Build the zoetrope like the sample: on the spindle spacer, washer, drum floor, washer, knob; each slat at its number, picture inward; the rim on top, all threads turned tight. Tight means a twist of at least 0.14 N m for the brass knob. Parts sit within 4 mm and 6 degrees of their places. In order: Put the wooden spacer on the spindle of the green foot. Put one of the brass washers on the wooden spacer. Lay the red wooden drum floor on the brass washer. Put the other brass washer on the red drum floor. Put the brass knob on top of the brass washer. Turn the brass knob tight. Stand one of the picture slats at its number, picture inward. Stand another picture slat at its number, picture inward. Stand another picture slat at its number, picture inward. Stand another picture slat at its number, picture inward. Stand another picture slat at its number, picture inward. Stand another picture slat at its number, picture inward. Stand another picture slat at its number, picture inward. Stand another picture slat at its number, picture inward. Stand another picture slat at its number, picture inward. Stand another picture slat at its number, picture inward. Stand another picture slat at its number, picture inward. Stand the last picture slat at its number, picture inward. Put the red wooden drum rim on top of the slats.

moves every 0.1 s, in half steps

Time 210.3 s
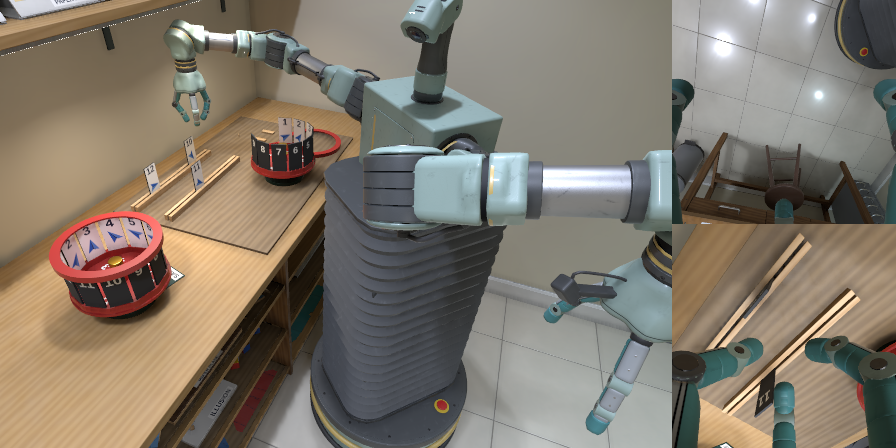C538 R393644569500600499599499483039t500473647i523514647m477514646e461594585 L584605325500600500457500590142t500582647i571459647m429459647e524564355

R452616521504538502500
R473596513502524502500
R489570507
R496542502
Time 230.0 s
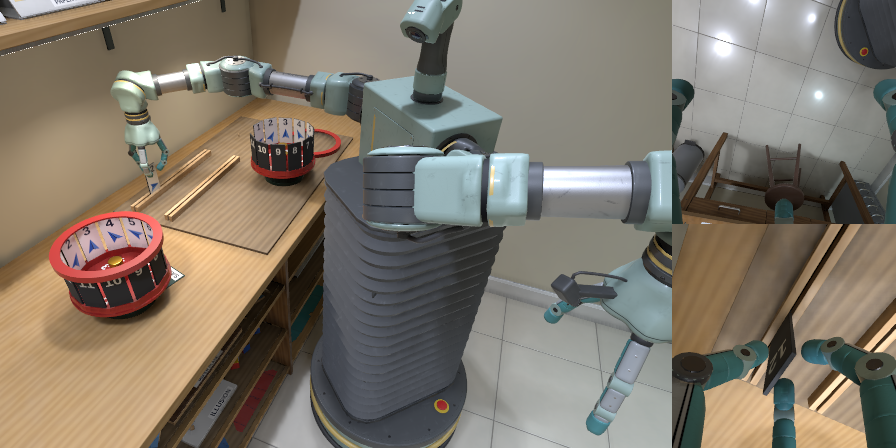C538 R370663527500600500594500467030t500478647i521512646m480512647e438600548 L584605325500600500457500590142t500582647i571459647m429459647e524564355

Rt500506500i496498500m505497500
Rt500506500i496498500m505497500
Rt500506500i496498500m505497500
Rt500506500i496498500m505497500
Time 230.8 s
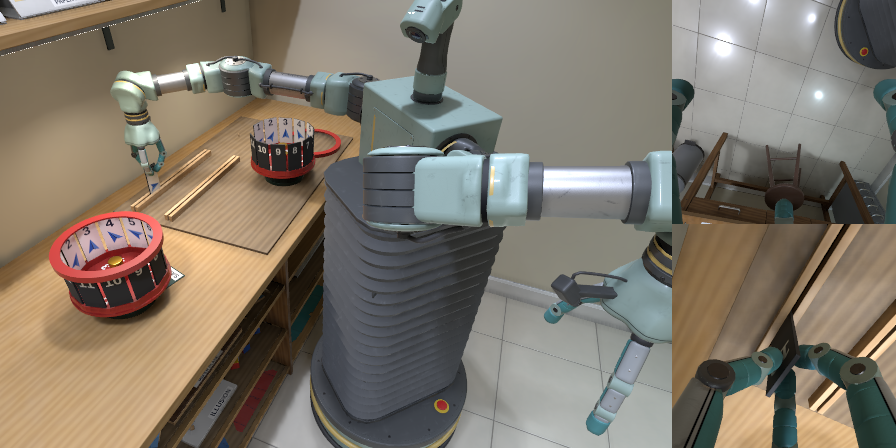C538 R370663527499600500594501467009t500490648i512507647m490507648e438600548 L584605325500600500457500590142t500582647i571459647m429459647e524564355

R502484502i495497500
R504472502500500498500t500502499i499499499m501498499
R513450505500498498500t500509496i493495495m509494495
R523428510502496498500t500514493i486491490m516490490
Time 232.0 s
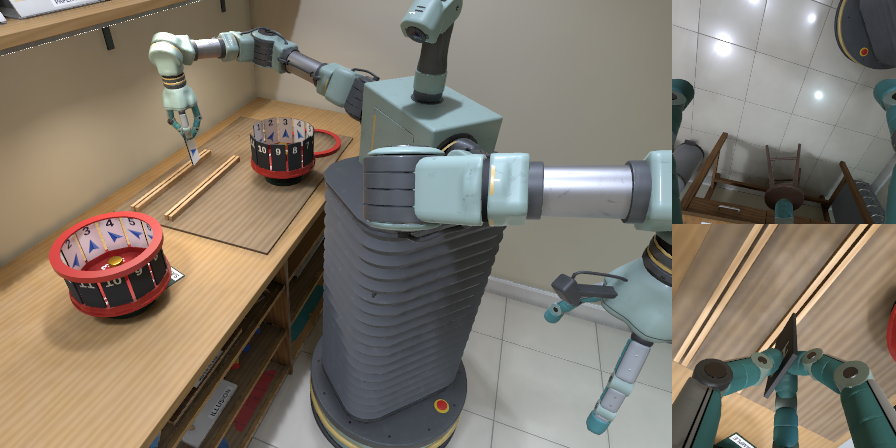C538 R400642542505600506598496481001t500491646i506505645m495505644e456589578 L584605325500600500457500590142t500582647i571459647m429459647e524564355

R650498574507482491500
R645498573507482491500
R631498564505484491500
R612500554503486492500
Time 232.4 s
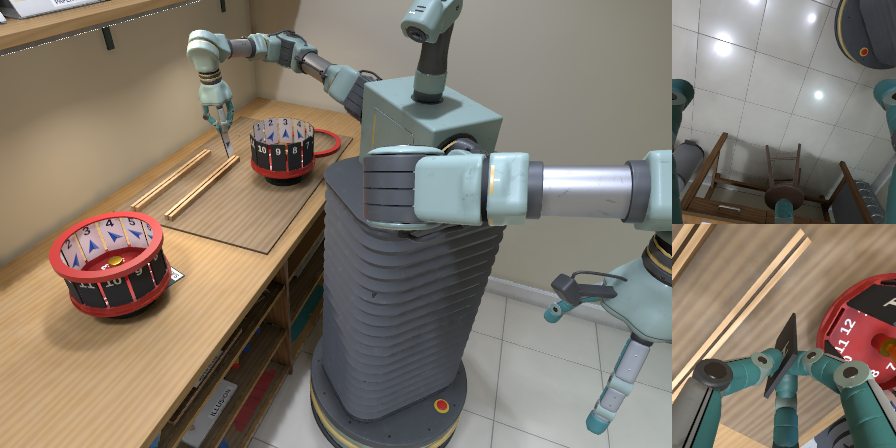C538 R423642554508599510599493490001t500491646i506505645m495505644e471595594 L584605325500600500457500590142t500582647i571459647m429459647e524564355

R582500541503490494500
R557500527501494494500
R532498515502496496500
hold
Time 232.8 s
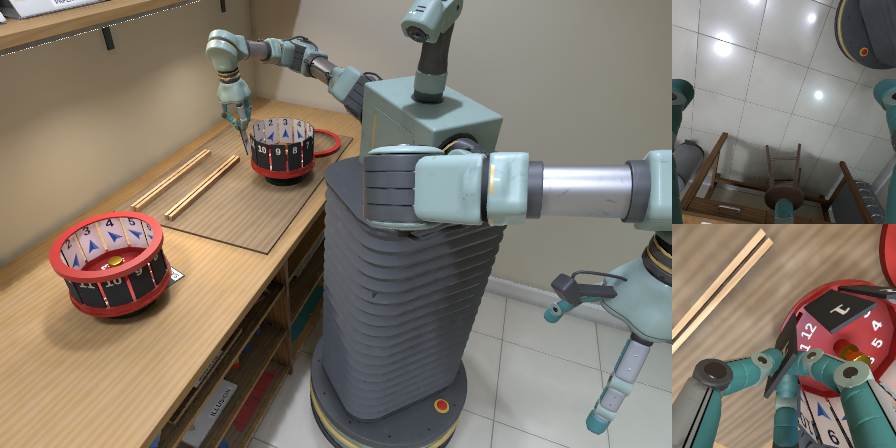C538 R433642559510599511599490494001t500491646i506505645m495505644e478600599 L584605325500600500457500590142t500582647i571459647m429459647e524564355

hold
hold
hold
R510498503501500510500
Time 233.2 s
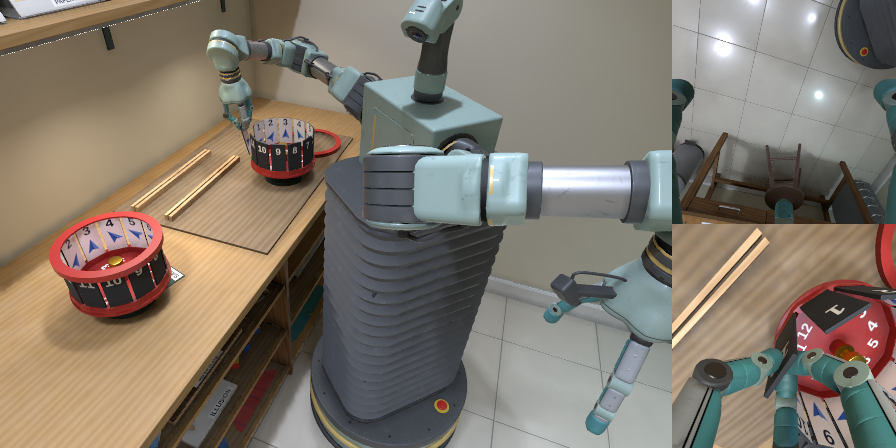C538 R434642559511599512599490495001t500491646i506505645m495505644e478601599 L584605325500600500457500590142t500582647i571459647m429459647e524564355

R516502502502498520500
R522504504502498520500
R524504502
R522504500
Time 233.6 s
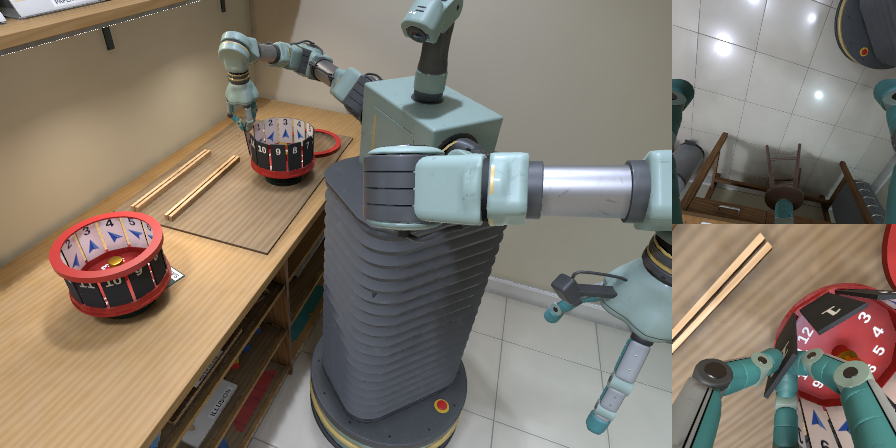C538 R437643560501599513600499496001t500491646i506505645m495505644e482604601 L584605326500600500457500590142t500582647i571459647m429459647e524564355

R516506501
R512508499
R510506499500498500500
R510504497498494502500
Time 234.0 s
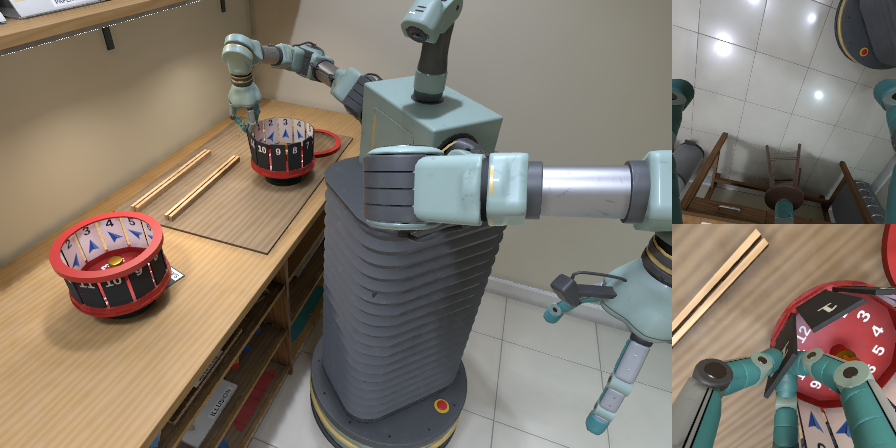C538 R438644560501599513600499496001t500491646i506505645m495505644e484605602 L584605325500600500457500590142t500582647i571459647m429459647e524564355

R510502495496492502500
R508502495492488505500
R508502497490486505500
R508506501487484507500
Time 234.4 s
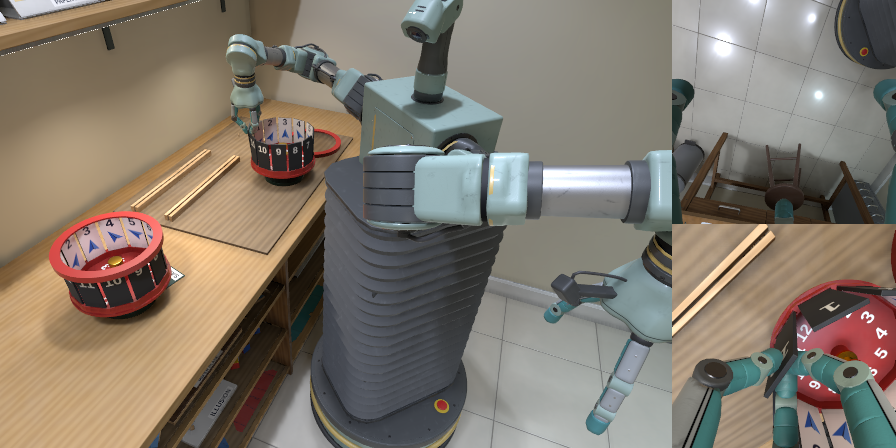C538 R439645559499600510600501502000t500491646i506505645m495505644e486607603 L584605325500600500457500590142t500582647i571459647m429459647e524564355

R511510505483486508500
R511514505485488507500
R508516503488492505500
R506512501492496505500
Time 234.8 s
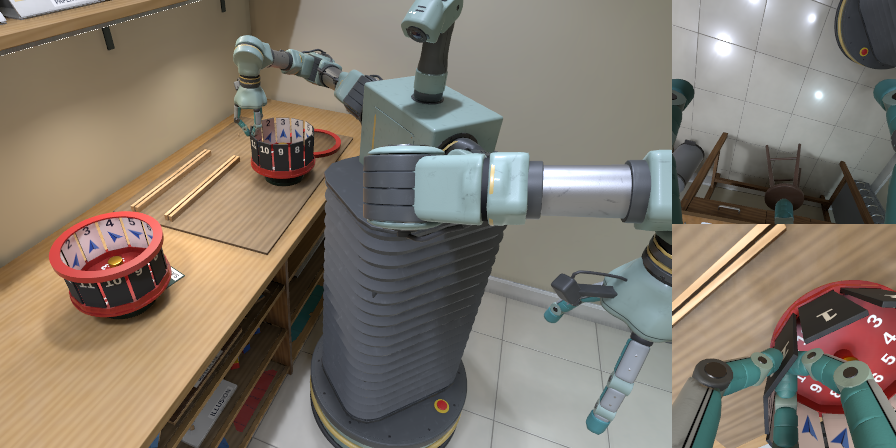C538 R440648559494600501599506509000t500491646i506505645m495505644e491612605 L584605326500600500457500590142t500582647i571459647m429459647e524564355

R504506502496498502500
hold
hold
hold
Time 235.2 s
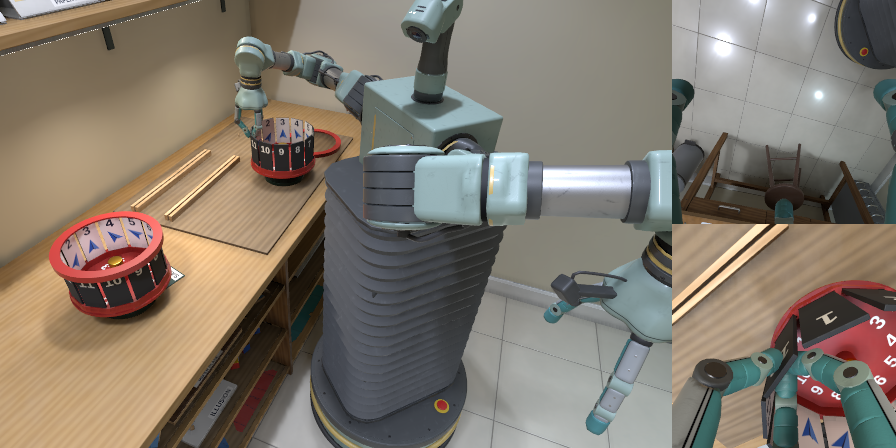C538 R440648559493600500599507509000t500491646i506505645m495505644e492613605 L584605325500600500457500590142t500582647i571459647m429459647e524564355

Rt500513493i488491491m512491491
R502500500t500498497i501499497m498499497
R502498500t500482500i517508501m483508502
R502494500t500478500i522511502m477511502
